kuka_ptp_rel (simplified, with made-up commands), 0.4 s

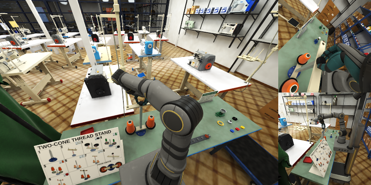R joints 54 12 74 97 -38 105 133, 389 -27 355, 1 1 -100, -39 -92 -1, 21, tips 13 22 104, 19 57 105, 4 55 105. Torso joints 573. Base. Camera 19 127 775, 72 -27 -64, -36 -93 0

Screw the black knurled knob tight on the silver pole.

PTP_REL {A1 -1.01, A2 1.00, A3 -0.52, A4 -0.62, A5 -0.21, A6 0.96, A7 1.40}
GRIP(6.6)
